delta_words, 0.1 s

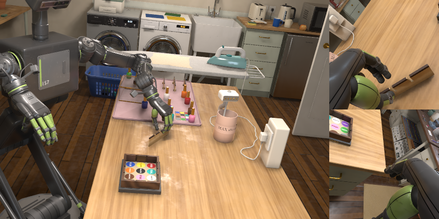R -332 569 984, 0 100 0, 91 0 -42, 96, tips 15 -12 123, 21 106 124, 4 106 125, -13 107 122, -28 104 102. L 62 730 1403, 7 100 -5, -84 8 54, 22, tips 15 -28 124, 23 -66 125, 6 -65 125, -10 -40 66, -21 -39 60. Base. Camera 1626, 4 41 91, 99 -11 0

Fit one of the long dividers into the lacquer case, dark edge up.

R right 0t500500500 L down 13 near 2 tipaway 0 close 3t500496499i500502499m500502499r500500500l500500499 B500500500
